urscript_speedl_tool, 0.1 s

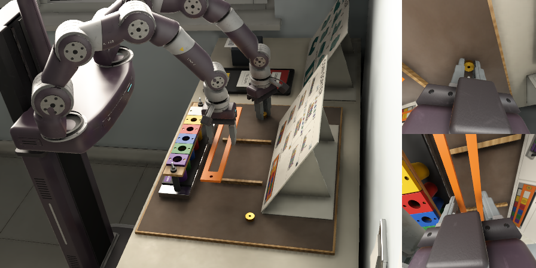R -55 972 1248, 0 100 0, 97 0 -23, 57. L 85 1045 1461, 0 100 0, 78 0 63, 23. Base. Camera 1071, -7 60 80, 99 12 0

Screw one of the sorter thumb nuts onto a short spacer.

speedl(in_tool([0.004, -0.168, -0.149, -0.03, 0.01, 0.00]), a=5) # right
rq_move(127) # right
speedl(in_tool([0.000, 0.000, 0.000, 0.00, 0.00, 0.00]), a=5) # left
rq_move(219) # left
set_base([0.000, 0.000, 0.00])
